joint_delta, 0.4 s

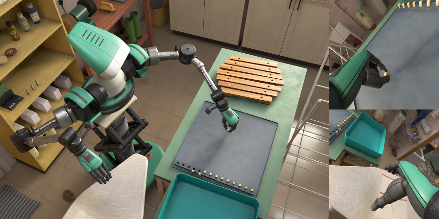R joints 106 110 -67 130 -85 82 -158, 346 -398 272, 0 0 -100, 100 0 0, 96, tips 15 -12 123, 21 106 124, 4 106 125, -12 107 122, -28 104 102. L joints 89 53 -93 83 69 -47 30, 634 271 42, 0 0 -100, -99 14 -1, 1, tips 15 -36 124, 16 -59 125, 7 -44 71, -10 -40 63, -21 -39 57. Torso joints 265. Base. Camera 1015 -687 1449, -42 48 -77, 79 60 -6

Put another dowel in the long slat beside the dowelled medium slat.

R500499500500500500500500t500500500i500500500m500500500r500500500l500500500 L531508526512529447480499t501497499i500503499m500500500r500500500l500499499 B500500500
